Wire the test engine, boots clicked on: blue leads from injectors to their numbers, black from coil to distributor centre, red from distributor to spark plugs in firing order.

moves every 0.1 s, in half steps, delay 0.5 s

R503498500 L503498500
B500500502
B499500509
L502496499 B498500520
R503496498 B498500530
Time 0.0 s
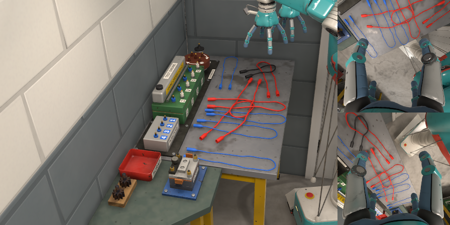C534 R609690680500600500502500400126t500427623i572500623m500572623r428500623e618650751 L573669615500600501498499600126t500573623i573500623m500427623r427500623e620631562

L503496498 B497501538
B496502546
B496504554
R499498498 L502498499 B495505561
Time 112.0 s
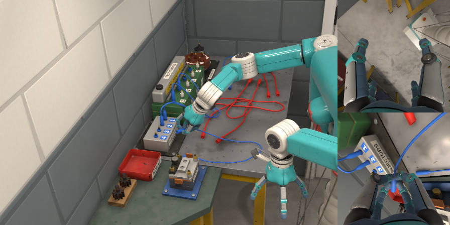C534 R491740590450583526492526404009t500492622i510500622m500514622r485500622e557703636 L557720471500600500504500600126t500573623i573500623m500427623r427500623e604654418

R478476511564460502500
R477478513567464502500
R472478513568466501500
R471478515570472500500
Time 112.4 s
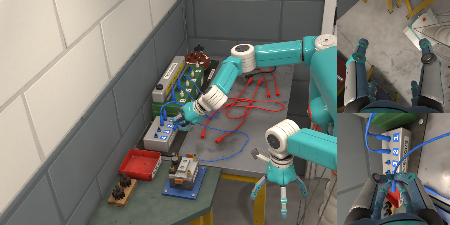C534 R486734592434566535524563426009t500492622i510500622m500514622r485500622e556695637 L557720471500600500504500600126t500573623i573500623m500427623r427500623e604654418

R469480516570476500500
R466486518572480498500
R464494522569484498500
R466512518563486497500
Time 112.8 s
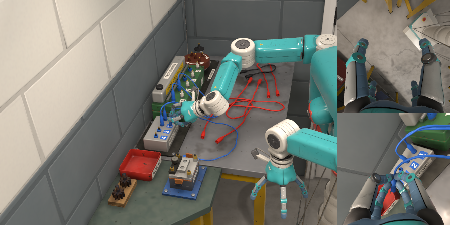C534 R480729595421546542538589474009t500492622i510500622m500514622r485500622e555688636 L557720471500600500504500600126t500573623i573500623m500427623r427500623e604654418

R475528514553492497500
R488532507539496498500
R497524502523498500500
R501512502510498500500
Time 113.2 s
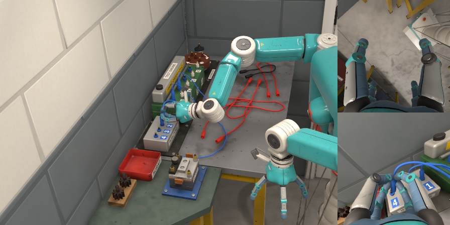C534 R473726599414523546539587529009t500492622i510500622m500514622r485500622e555684631 L557720471500600500504500600126t500573623i573500623m500427623r427500623e604654418

hold
hold
hold
R502504499499500498500
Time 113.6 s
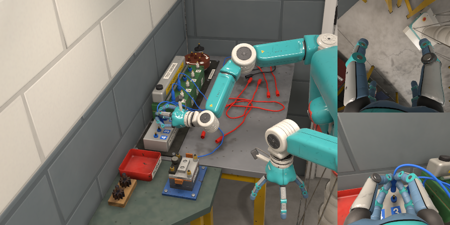C534 R468731602412507547538570560009t500492622i510500622m500514622r485500622e554689625 L557720471500600500504500600126t500573623i573500623m500427623r427500623e604654418

R500512500
R500516500499500498500
R502516499
R502514499
R503512500
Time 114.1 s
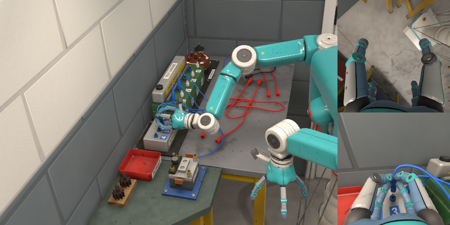C534 R468732602412506547538569562009t500492622i510500622m500514622r485500622e555690624 L557720471500600500504500600126t500573623i573500623m500427623r427500623e604654418

R503514500
R503516500
R501512502
hold
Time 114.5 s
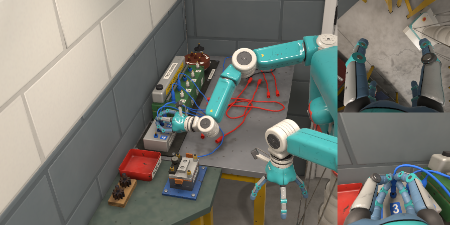C534 R468737602412508546539569562009t500492622i510500622m500514622r485500622e555693623 L557720471500600500504500600126t500573623i573500623m500427623r427500623e604654418

R503508500
hold
R501508502
R501518502499500498500
